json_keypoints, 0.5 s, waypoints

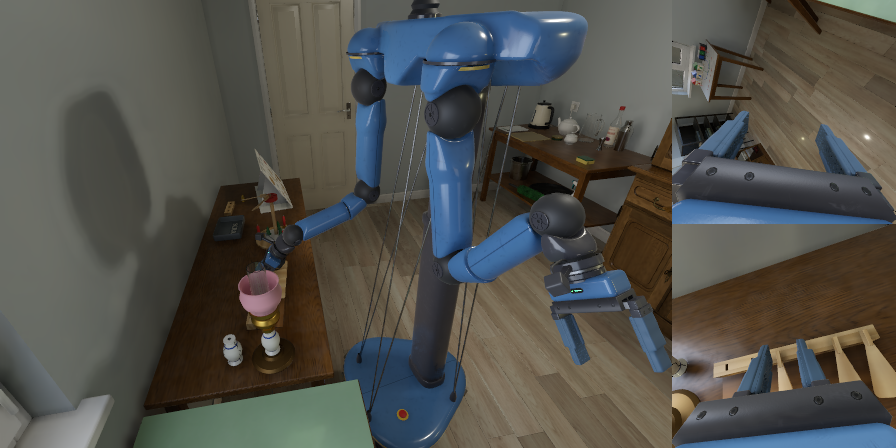R 532 -224 886, 64 -23 -73, -33 -94 0, 36. L 68 648 1229, -2 68 -74, 17 -72 -67, 94. Base. Camera 551 825 1668, -27 -82 -50, -94 33 -5
{"right": {"points": [454.6, -197.3, 973.6, 541.1, -198.1, 885.8, 522.6, -250.7, 885.7]}, "left": {"points": [69.8, 567.2, 1316.9, 77.6, 607.3, 1190.5, 57.8, 689.7, 1266.8]}, "base": [0.0, 0.0, 0.000]}

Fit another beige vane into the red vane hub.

{"right": {"points": [455.3, -185.1, 956.8, 541.6, -179.1, 869.0, 527.2, -233.1, 869.0]}, "left": {"points": [70.0, 567.1, 1316.8, 77.8, 607.3, 1190.4, 58.1, 689.6, 1266.8]}, "base": [0.0, -0.1, 0.000]}
